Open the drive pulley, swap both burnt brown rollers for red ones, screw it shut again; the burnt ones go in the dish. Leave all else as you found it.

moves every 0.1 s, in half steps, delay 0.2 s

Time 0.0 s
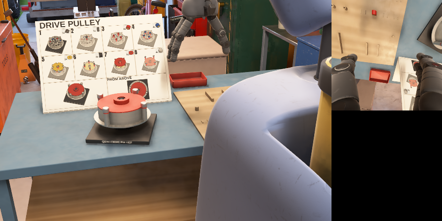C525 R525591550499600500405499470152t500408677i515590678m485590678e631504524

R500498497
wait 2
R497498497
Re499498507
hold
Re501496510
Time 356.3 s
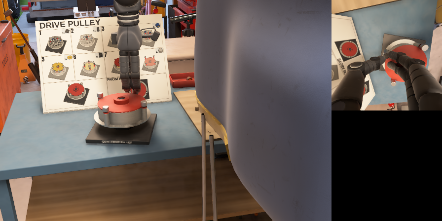C525 R474607524500600500499500400005t500485677i515513678m485512678e566469545

R506498493500396500500e485460483
R505498495498396500500e485462483
R505498495498396500500
R505500497498400500500e482462480
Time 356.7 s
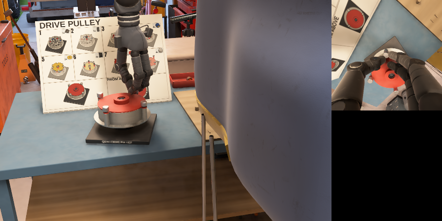C525 R475607522500600501575500434004t500486676i515513678m485512678e562460541

R505500497500432500500
R500498498500470500500t500500501
hold
hold
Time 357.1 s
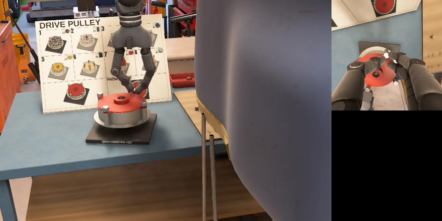C525 R476607522500600500600500495004t500486676i515513678m485512678e558451537

R500500498500504502500i500497500m500498500
R498500498500508500500i500495500m500496500
R498500498500518500500i500499500m500495500
R496500497500536500500t500501499i500499499m500501500
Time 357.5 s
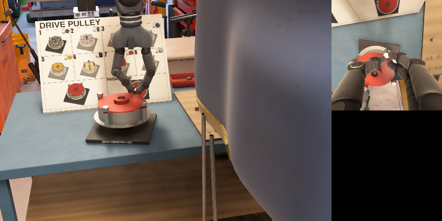C525 R476607522500600500600500498004t500486677i515513678m485512678e559452537

R494500499500566500500t500506498i500495498m500498499
R492500500502592500500e513542519
R491500502502604498500e513546519
R494500501500606498500e514550519
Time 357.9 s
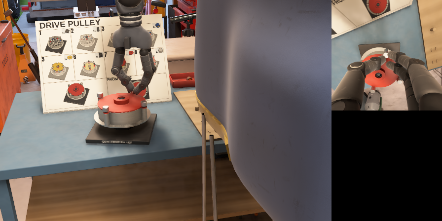C525 R475607521500600499596500470001t500487676i515511678m485510678e561456540

R494502501500608500500t500503499i500496498m500498499
R495502503502608500500i500495498e518552520
R497502505502608498500t500504498m500498499
R499502506500608498500t500505498i500494498m500498499e513550515
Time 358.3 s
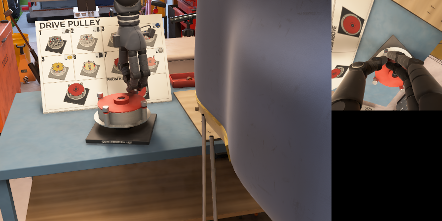C525 R474607522500600500548500412000t500490675i515509678m485507677e564465544

R501504504500606500500t500505498m500497499
R501504504502604500500t500506497i500493497
R502504502502602498500e512544511
R504504503500602498500t500508497i500491497m500497499
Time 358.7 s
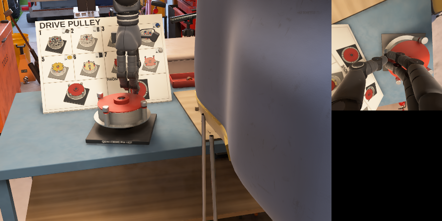C525 R473607524500600500473500404000t500491675i515510678m485506676e568474547

R504502501500602500500e514542509
R506502501502604500500t500509496i500490496m500496498
R506504499502604500500
R507504497500602498500t500510495i500489495m500495498e511542506
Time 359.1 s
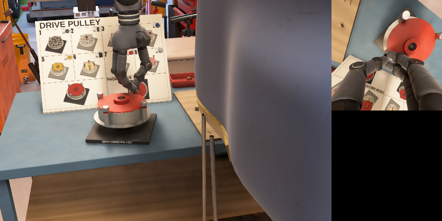C525 R474607526500600500415500448000t500491675i515510678m485505676e572482549

R506504499500602498500t500511495i500488495m500495498
R504504499502602498500
R506504501502600500500
R505504503502578500500e511522504
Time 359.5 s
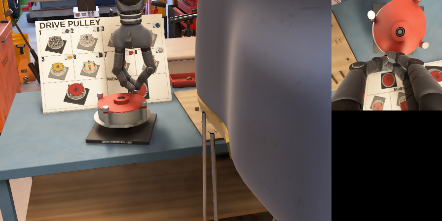C525 R476607525500600499402500519000t500492675i515510678m485504676e575490551

R505504503502540498500
R498498498500500500500
hold
hold
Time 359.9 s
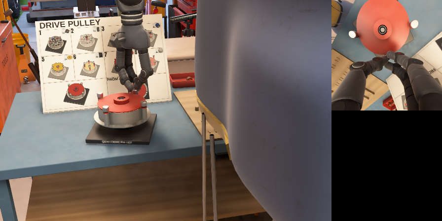C525 R476607525500600499425500566000t500493674i515509678m485504676e576495551

hold
hold
hold
Rt500508496i500491496m500496498
